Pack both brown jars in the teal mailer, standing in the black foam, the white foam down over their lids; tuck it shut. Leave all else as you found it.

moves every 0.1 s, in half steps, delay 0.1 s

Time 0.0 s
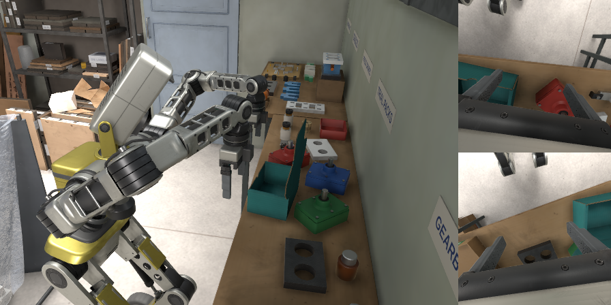C529 R505635445500600500534500594110e456592394 L524649538500600500534500594110e468606582

hold
R500496500 L500496500
R500486500e500486500 L500486500e500486500
R500472500e500470500 L500472500e500472500
R500460500e500460500 L500460500e500460500
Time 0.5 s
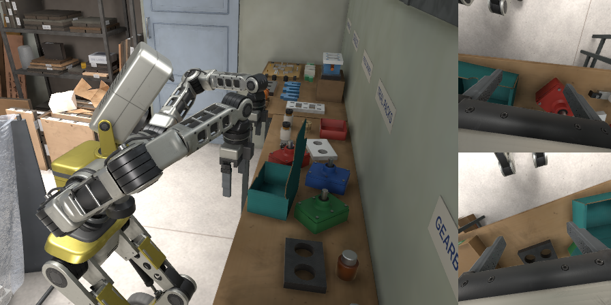C529 R505631445500600500534500594110e455589394 L524646538500600500534500594110e468603582

R500452500e500458502 L500452500e500454498
R500448500e499456504 L500448500e498454498
R500454500e500458502 L500454500e500458498
R500460500e500460500 L500460500e500460500
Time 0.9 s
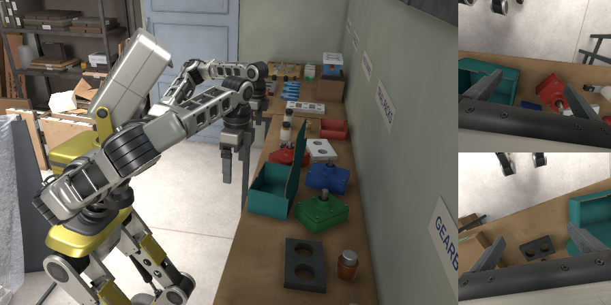C529 R505619445500600500534500594110e455580395 L524634538500600500534500594110e467593581

R500464500e500462498 L500464500e500462500
R500464500e500462498 L500464500e500462500
R500462500e500460500 L500462500e500462500
R500460500e500460500 L500460500e500460500
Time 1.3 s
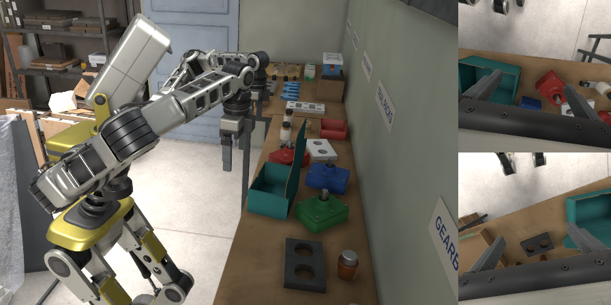C529 R505612445500600500534500594110e455571394 L524627538500600500534500594110e467584581

R500460500e500460500 L500460500e500460500
R500462500e500460500 L500462500e500460500
R500462500e500460500 L500462500e500460500
R500464500e500462498 L500466500e500464502
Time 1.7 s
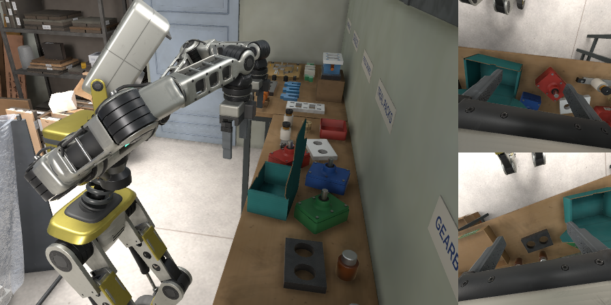C529 R505603445500600500534500594110e455562394 L524618538500600500534500594110e467575581

R500474500e501466496 L500476500e501470504
L500490500
hold
hold
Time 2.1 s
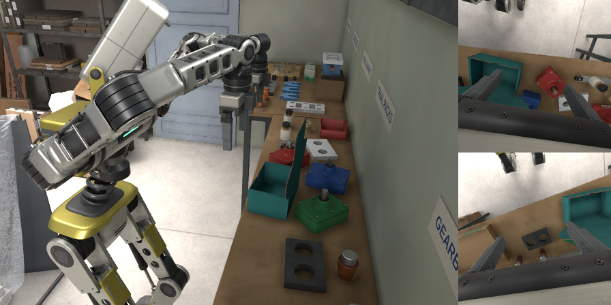C529 R505601445500600500534500594110e456558394 L524615538500600500534500594110e468572582

hold
hold
L500498500
hold
L504500499499502496500
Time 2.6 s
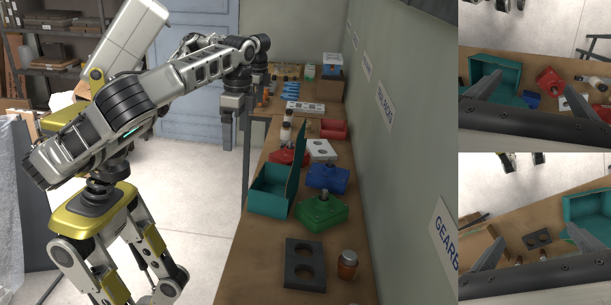C529 R505600445500600500534500594110e455558394 L524615538500600500534500594110e468572582

L511500498496504491500
L517502498494504488500e492504506
L522502495493506484500e490502506
L526500492493510478500e490510510
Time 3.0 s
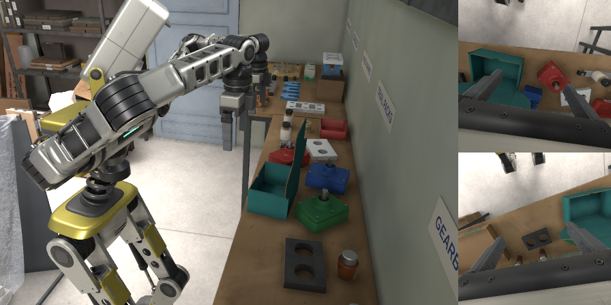C529 R505600445500600500534500594110e456558394 L528615537511599495538500592110e466573583

L531498490492512474500e489516512
L538494488490514471500e487514511
L543490483489518467500e487520513
L544486479488520461500e486526515
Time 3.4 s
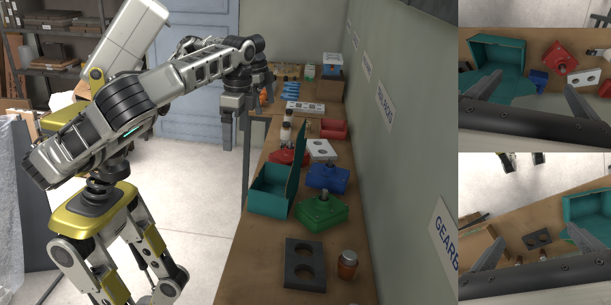C529 R505600445500600500534500594110e456558394 L537614534533593485549497587110e464576586

L545478473489522457500e488528516
L547468465490526453500e491530514
R500500500 L546460457489528446500e491534514
L540448450488532442500e493540515
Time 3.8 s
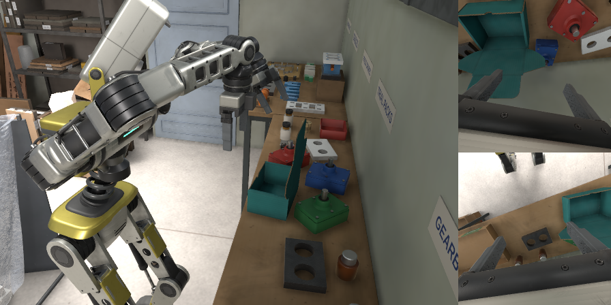C529 R505600445500600500534500594110e456558394 L546608527557577471560485578110e461583589

L532434441489534438500e497540512
L523422433492536433500e503536507
L517408432496536425500e507540506
L517390444498534416500e509540504
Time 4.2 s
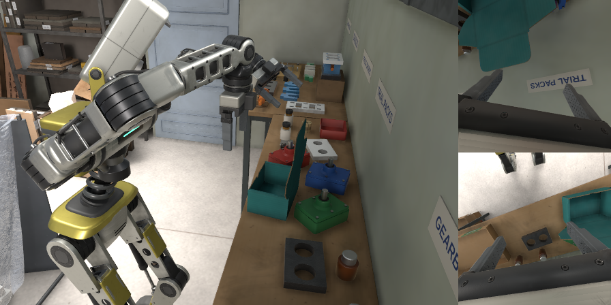C529 R505600445500600500534500594110e456558394 L552588512578534447563451560110e462591591

L515378460504528409500e514536501
L508370473512520400500e521532497
L495372478518514393500e521528497
L476378478522512390500
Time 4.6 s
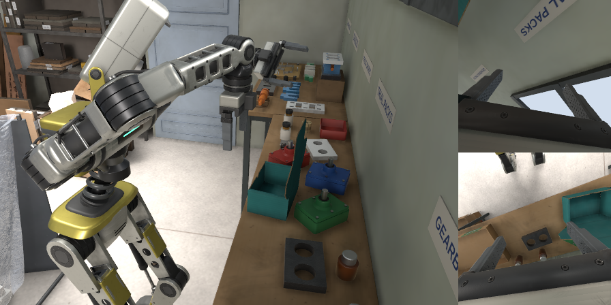C529 R505600445500600500534500594110e456558394 L553563506576486436524415548110e466599590

L457392472527510389500
L436410463532508386500
L418432453534506387500e535514483
Re500494500 L404460442536508385500e537506482
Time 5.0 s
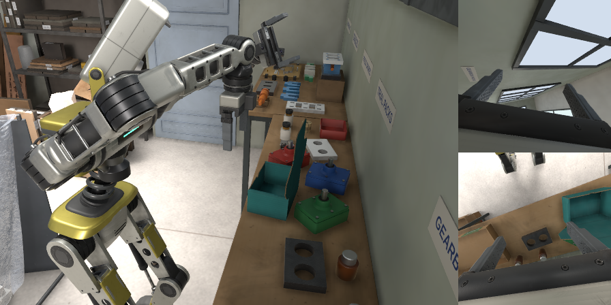C529 R505600445500600500534500594110e456557394 L539544498541450424451417527110e473604587

Re500498502 L399490437536510385500e537504480
Re499502504 L398522434537512387500e538500478
L401550437539514390500e538496478
Re500498502 L410574443542518393500e534488477
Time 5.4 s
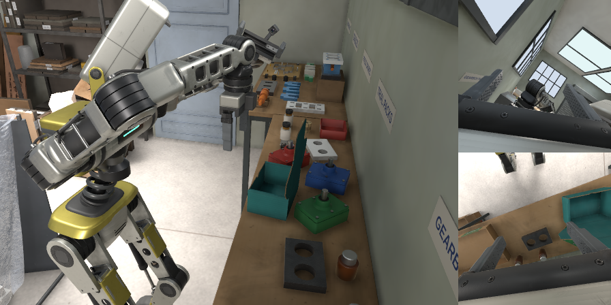C529 R505600445500600500534500594110e455557394 L515549483487465407403487519110e481604583

L427594451543520397500e532482474
L444608465545524401500e530476474
L463616482547526408500e528476476
L482618498548528414500e523476479
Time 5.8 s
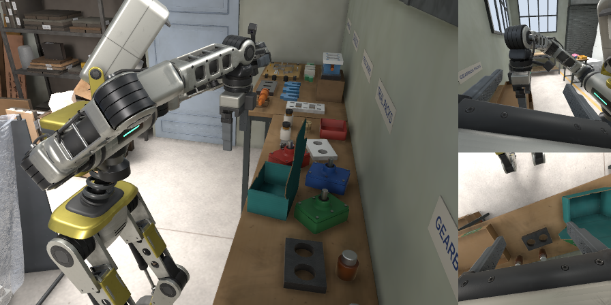C529 R505600445500600500534500594110e455557394 L504573476462518409421545542110e487599578

L499614512550528423500e521472478
L514604528551528429500e519470478
L526590541551528436500e515470481
L534574551551526444500e513466480
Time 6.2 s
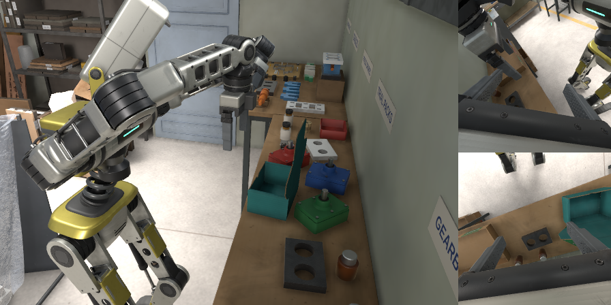C529 R505600445500600500534500594110e455557394 L507593482465562430456555571110e491593573

L536558557552522452500e508466483
L536544561550520458500e505468485
L534528561547518465500e505472485
L528514558543516471500e503470486
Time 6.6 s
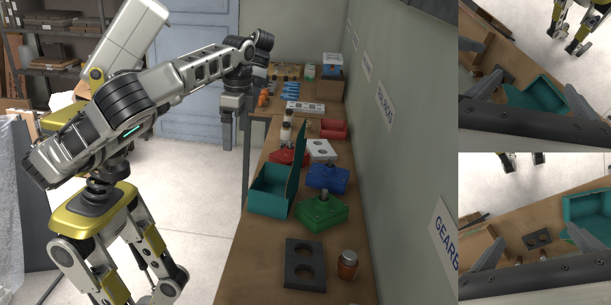C529 R505600445500600500534500594110e455557394 L515603496484593468487531594110e493586570

L523506552538514476500e501472488
L518498547533512479500e498476491
L516494540530510484500e500482492
L511492533525506487500e497480493
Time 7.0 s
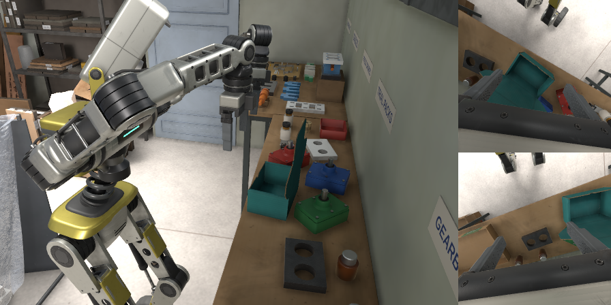C529 R505600445500600500534500594110e455557394 L519602506496600493498507600110e492581568

L507494524518504492500
L505494515512504494500
L503496507505502497500
hold
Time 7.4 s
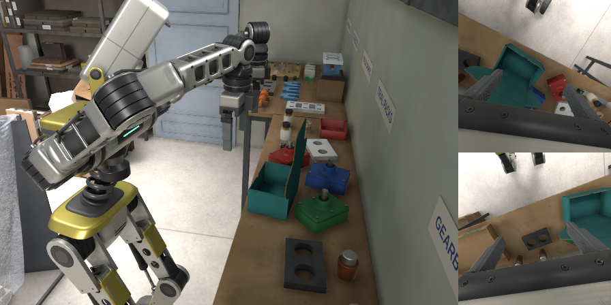C529 R505600445500600500534500594110e455557394 L520601509500600500500500600110e492579567

hold
E499500
E486504
E459513
E426524
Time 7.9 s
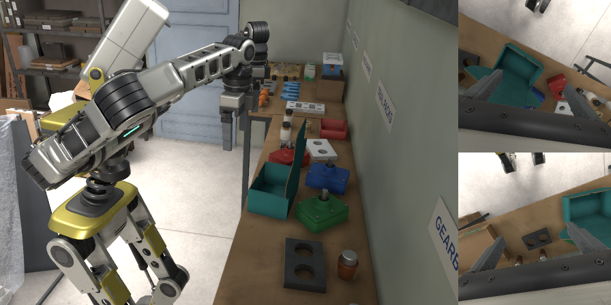C529 R505600445500600500534500594110e455557394 L520601509500600500500500600110e492579567

E400532
E392534
E404530
L500500502 E434521
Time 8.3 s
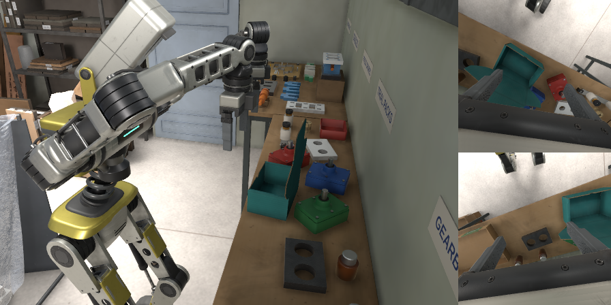C529 R505600445500600500534500594110e455557394 L520601509500600500500500600110e492579567

hold
hold
hold
hold
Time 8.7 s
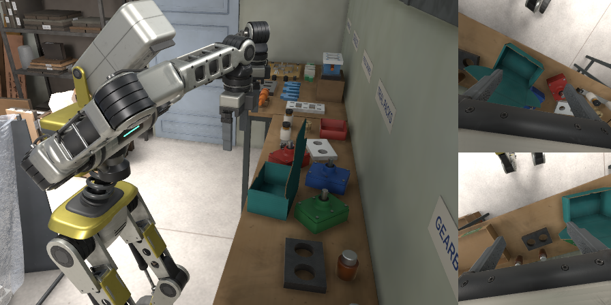C529 R505600445500600500534500594110e455557394 L520601509500600500500500600110e492579567

hold
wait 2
B500500503
B500500510
B500500520
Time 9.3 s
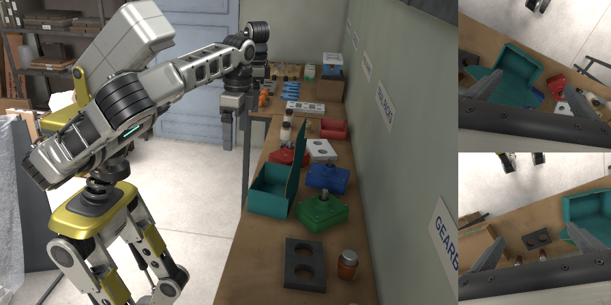C529 R506600446500600500533500594110e456557395 L520601511500600500499500600110e491579568

B500500530
R501500502 B500500539
L499500503 B500500547
B500500555
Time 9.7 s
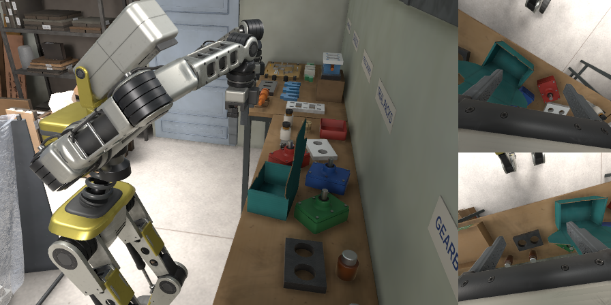C529 R508600459500600500520500598110e465557401 L514601525500600500486500599110e479579577

R499500502 B500500561
B500500567
B500500572
B500500576
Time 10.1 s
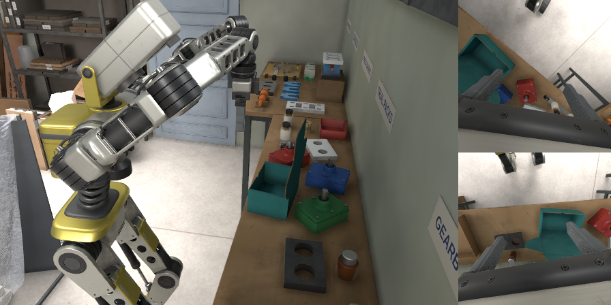C529 R509600478500600500502500600110e478557414 L502601544500600500468500595110e457579589

B500500578
B500500579
B500500580
B500500579
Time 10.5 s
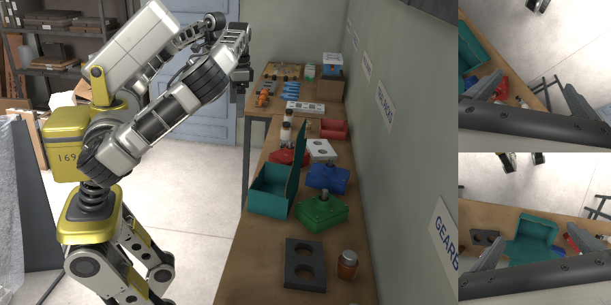C529 R504600505500600500475500597110e490557432 L480601566500600500444500583110e427579598

B500500577
R500500500 B500500573
B500500569
B500500564
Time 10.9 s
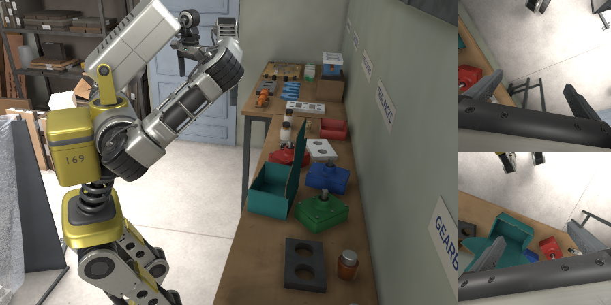C529 R496600523500600500456500590110e497557452 L460601579500600500429500570110e399579599

B500500558
B500500551
B500500542
R501500498 B500500534
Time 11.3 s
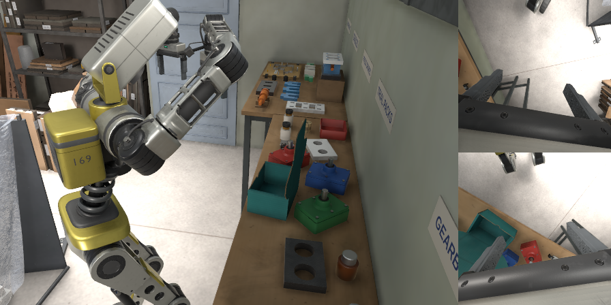C529 R487600536500600500443500582110e499557466 L442601585500600500418500558110e379579596

B500500525
L501500498 B500500515
R501500498 L503500500 B501500506
B507500501
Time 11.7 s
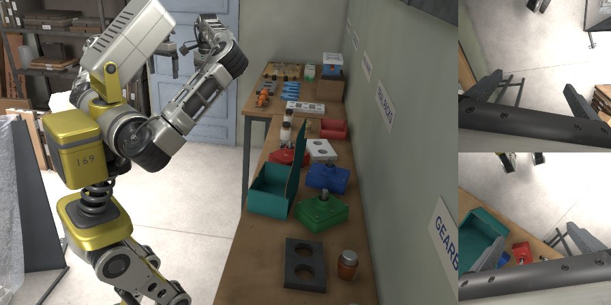C529 R483600540500600500438500579110e500557471 L437601587500600500415500553110e373579594

R503500500 B519500499
B533500500
B545500500
B554500500
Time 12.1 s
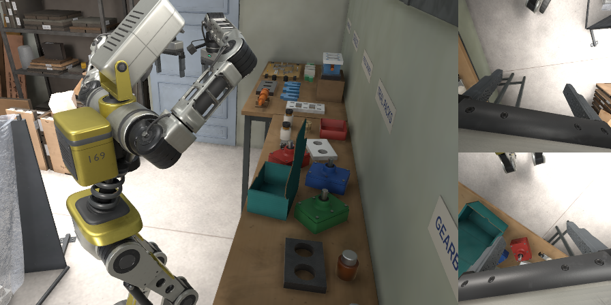C529 R496600550500600500438500579110e510557479 L449601597500600500415500553110e383579602

B560500500
B562500501
B560500501
B554500500
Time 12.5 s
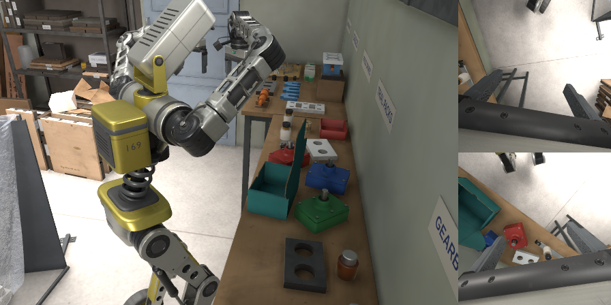C529 R517600567500600500438500579110e531557495 L471601614500600500415500553110e404579618

B546500500
B536500500
B524500500
hold
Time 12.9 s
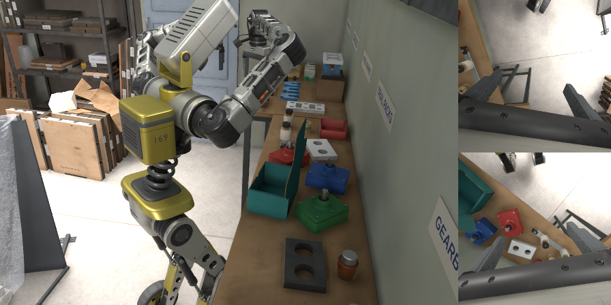C529 R528600575500600500438500579110e544557505 L482602622500600499415500553110e417579629

B501500496
B498500487
B499500476
L504502501 B500500466
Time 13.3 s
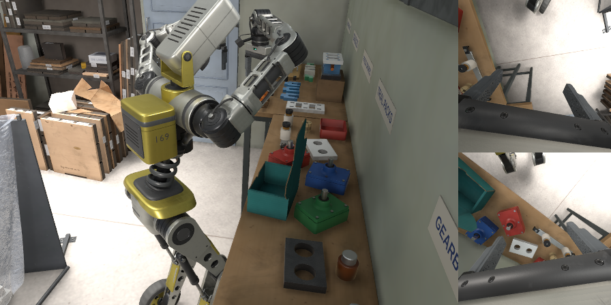C529 R530600572500600500441500581110e544557502 L485601621500600500417500556110e422579630

B501500458
R501500498 L501500498 B501500450
B501500442
B500500435
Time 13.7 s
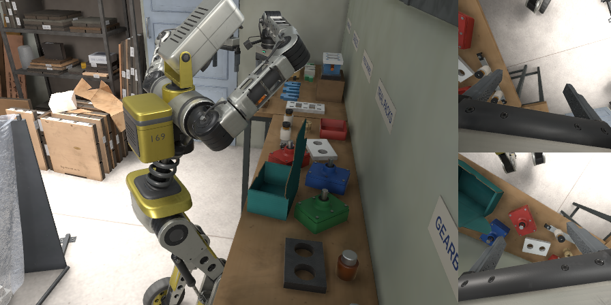C529 R541600557500600500456500590110e542557488 L505601613500600500429500570110e441579633

L501500498 B500500429
B500500425
R501500498 B500500423
L502500501 B500500421
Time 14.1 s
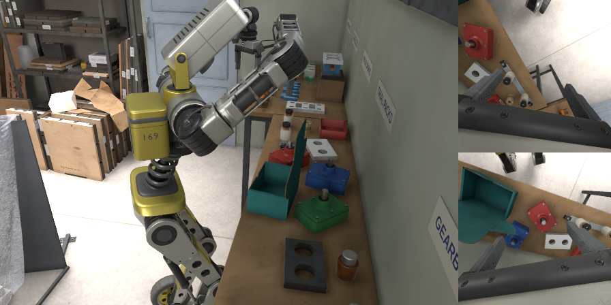C529 R549600539500600500475500597110e536557468 L525602600500600500444500583110e469579633

B500500421
B500500422
B500500424
B500500427
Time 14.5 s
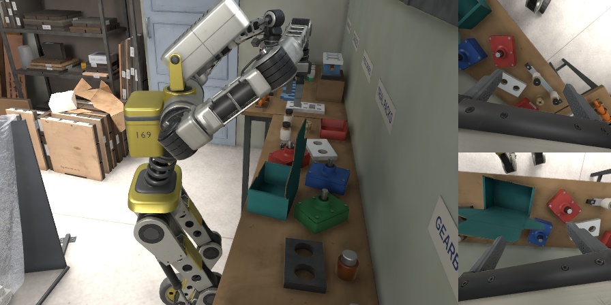C529 R554600512500600500502500600110e524557450 L547601578500600500468500595110e499579625

B500500432
B500500439
B500500446
R500500502 L498500502 B500500454
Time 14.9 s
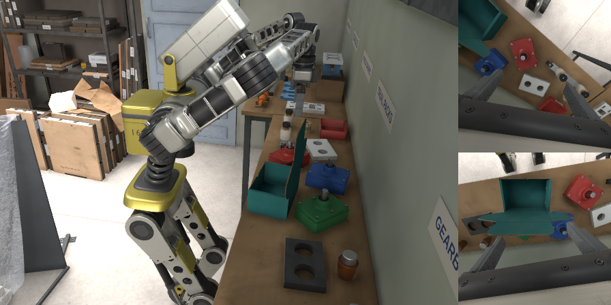C529 R553600494500600500520500598110e512557437 L558601560500600500486500599110e520579614

B500500462
B500500472
B500500482
R499500503 B500500492
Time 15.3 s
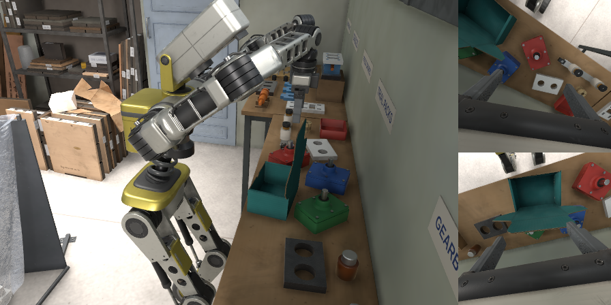C529 R551600486500600500527500596110e505557432 L562601551500600500493500600110e530579608

L499500503
hold
hold
hold
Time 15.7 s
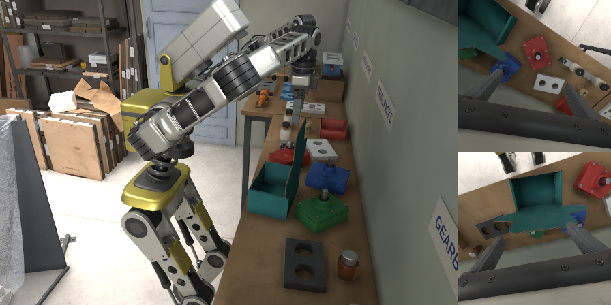C529 R551600486500600500527500596110e505557432 L562601552500600500493500600110e530579608

R498500480
R494500458500498500500
R491504427500496500500
R487512405500496500500
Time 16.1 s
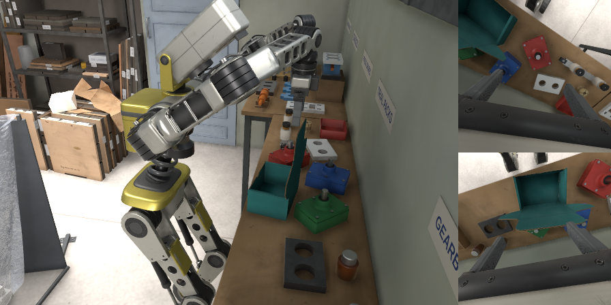C529 R550601475500600500525500597110e503558425 L562601552500600500493500600110e530579608

R488528394500496500500e464518417
R491544396500496500460
R495560403500496500460
R500574411501496502460
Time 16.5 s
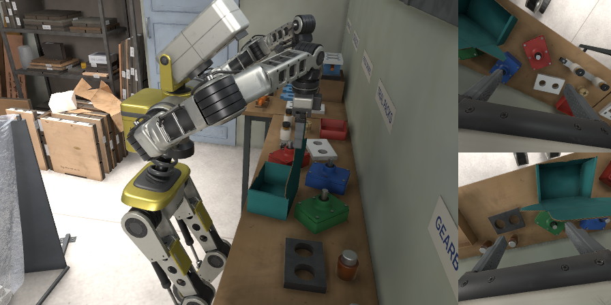C529 R548612453500600501522499597069e495565407 L562601552500600500493500600110e530579608

R504582417499496503478
R507586420498496501500e479542454
R510588423499496498500e480542458
R511588425500496500500e482542464
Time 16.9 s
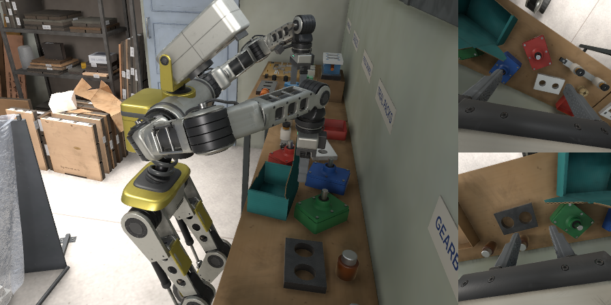C529 R550628437500600500520500598052e490575396 L562601552500600500493500600110e530579608

R509590425500496500500e485546469
R510590429500496500500
R510590440
R508592453497498499500
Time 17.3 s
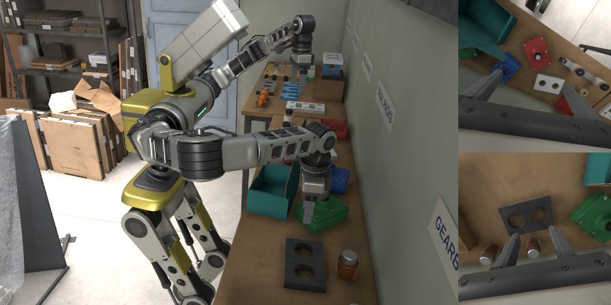C529 R552651421500600501517500599052e488585390 L562601552500600500493500600110e530579608

R503594472
R500588487
R501570497500500500500e509522501
R502550499
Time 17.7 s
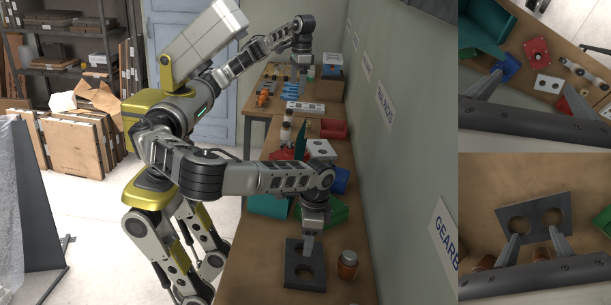C529 R552668418500600500516500599052e489593389 L562601552500600500493500600110e530579608

R501526502
hold
hold
hold
hold
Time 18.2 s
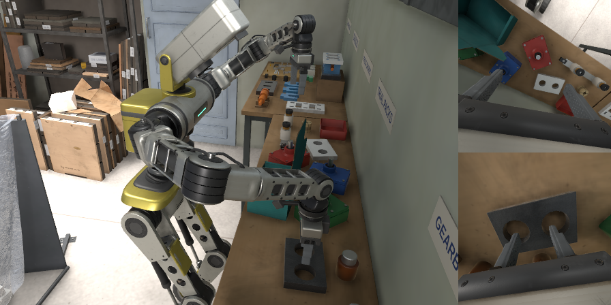C529 R552671418500600500516500599052e490594389 L562601552500600500493500600110e530579608

R500522500500500500497
R500544500500500500496
R500550500
R501544502500500500497
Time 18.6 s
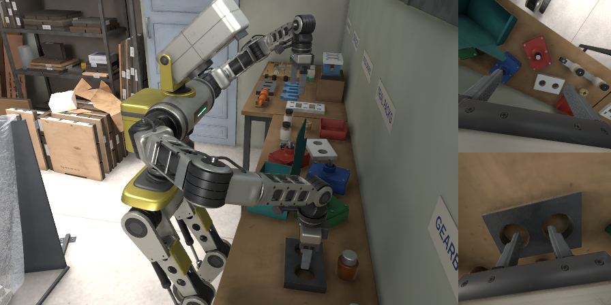C529 R552679418500600500516500599045e491597389 L562601552500600500493500600110e530579608

R501528502
R500510500500500500497
R500500500
R500498500500500500497
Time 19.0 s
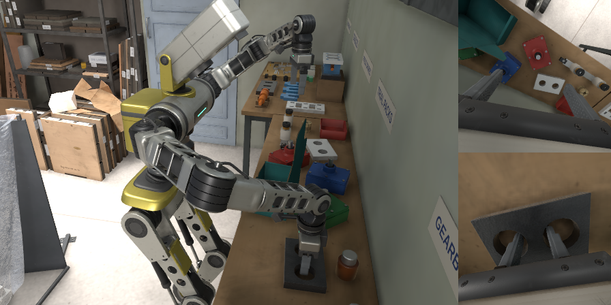C529 R552681418500600500516500599039e492599390 L562601552500600500493500600110e530579608

hold
R500500500500500500497
hold
R500500500500500500497
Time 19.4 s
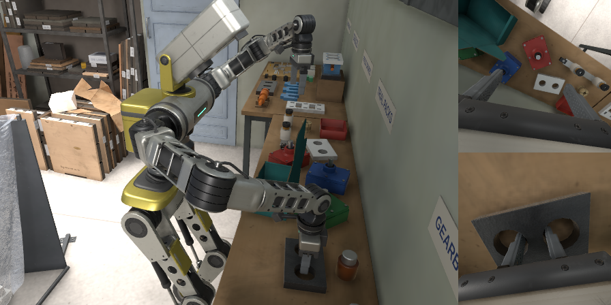C529 R552681418500600500516500599036e492599390 L562601552500600500493500600110e530579608

hold
R500500500500500500497
hold
R500500500500500500497
